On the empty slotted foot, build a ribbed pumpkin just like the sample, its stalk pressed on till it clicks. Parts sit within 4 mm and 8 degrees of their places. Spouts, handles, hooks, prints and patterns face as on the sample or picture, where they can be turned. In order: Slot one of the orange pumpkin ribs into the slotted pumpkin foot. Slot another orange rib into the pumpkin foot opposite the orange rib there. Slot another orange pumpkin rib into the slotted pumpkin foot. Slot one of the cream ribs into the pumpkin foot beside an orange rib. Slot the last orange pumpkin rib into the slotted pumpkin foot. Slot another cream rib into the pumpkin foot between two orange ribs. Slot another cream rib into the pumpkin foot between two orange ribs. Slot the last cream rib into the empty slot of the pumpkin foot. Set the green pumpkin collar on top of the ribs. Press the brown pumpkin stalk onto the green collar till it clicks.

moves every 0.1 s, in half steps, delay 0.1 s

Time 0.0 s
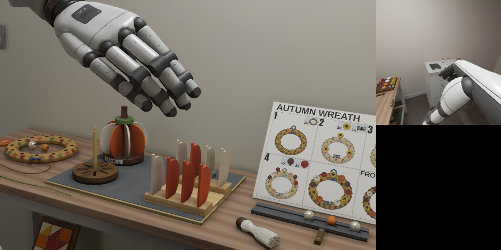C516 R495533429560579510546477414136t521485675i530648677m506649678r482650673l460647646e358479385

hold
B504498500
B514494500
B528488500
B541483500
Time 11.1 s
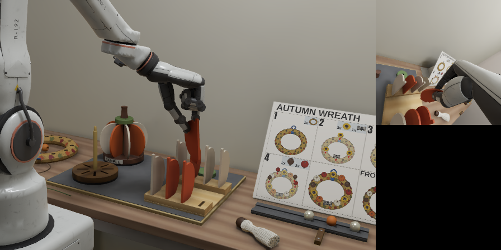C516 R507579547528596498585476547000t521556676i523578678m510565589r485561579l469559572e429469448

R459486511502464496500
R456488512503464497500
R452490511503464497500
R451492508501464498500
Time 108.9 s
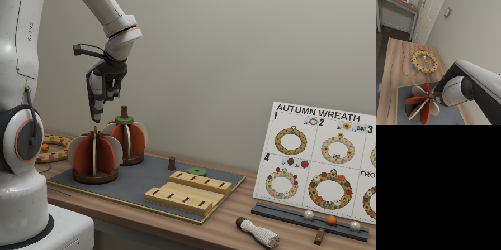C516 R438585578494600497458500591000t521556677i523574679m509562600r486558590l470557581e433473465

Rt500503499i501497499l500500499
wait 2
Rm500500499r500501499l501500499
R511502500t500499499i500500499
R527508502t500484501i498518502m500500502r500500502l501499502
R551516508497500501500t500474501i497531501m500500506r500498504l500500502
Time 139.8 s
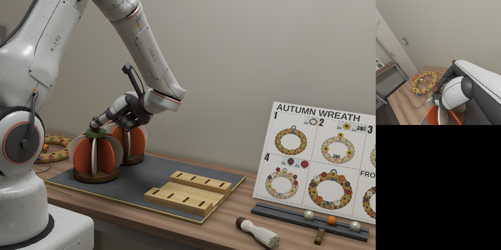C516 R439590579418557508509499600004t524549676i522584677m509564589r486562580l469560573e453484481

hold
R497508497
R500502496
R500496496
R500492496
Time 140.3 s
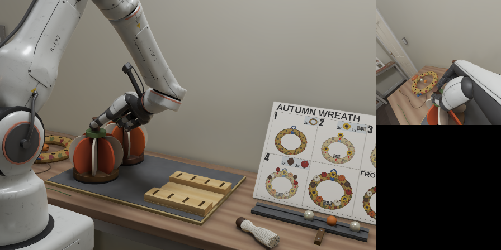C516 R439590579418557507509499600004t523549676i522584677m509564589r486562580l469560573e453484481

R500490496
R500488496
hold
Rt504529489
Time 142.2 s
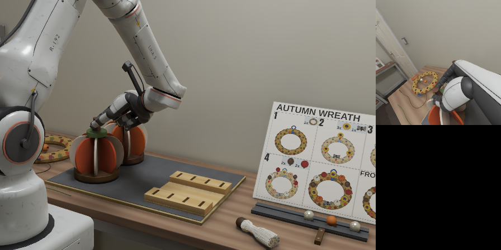C516 R439589578418557507509500600008t520547675i522589677m509564589r486562580l469560573e452483480

R512482496m500498511r500497509l501497508
R519474497t501495500i500503500m500500507r500500506l500499505
R526460495m500501506r500499504
R533448494m500500503r500500503l501500502
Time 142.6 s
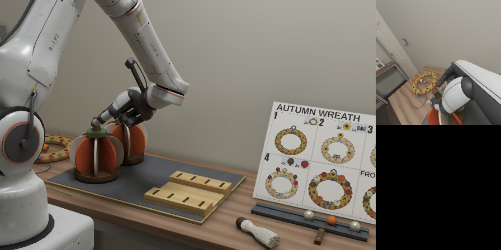C516 R442586578418557507509500600024t521536676i521600678m509562599r486558588l469556580e452482479

R533438494m500500503l501500502
R528432494m500500503r500500503l501500502
R524436495m500500503r500500503l500500503
R519444497m500500503
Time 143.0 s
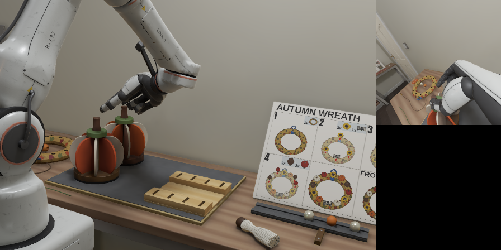C516 R449574577419558507509500600024t521535676i522599678m509562603r486558591l470556582e451479473

R510460497r500499502
R505474498
R502488496
hold
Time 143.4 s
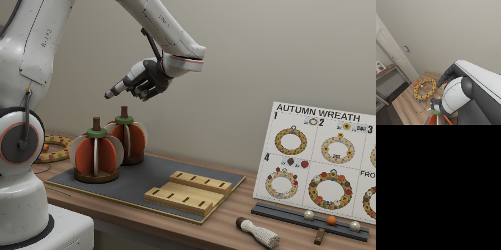C516 R452565577419558507509500600024t521535676i522599678m509562605r486557594l469556584e450478470

R499498497
hold
hold
hold
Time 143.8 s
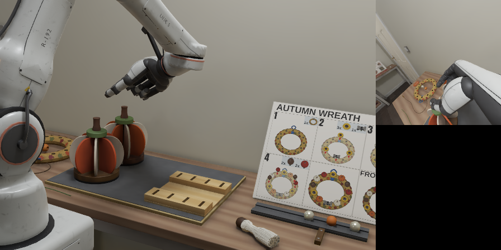C516 R452564577418557507508500600024t521535676i522599678m509562605r486557594l469556584e450478470

hold
hold
hold
hold
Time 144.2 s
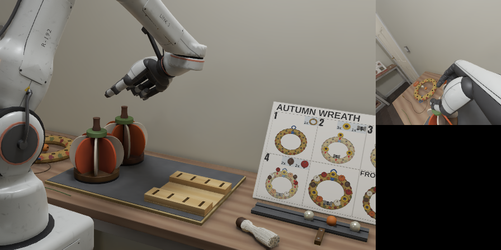C516 R452564577418557507508500600024t521535676i522599678m509562605r486557594l469556584e450478470

done
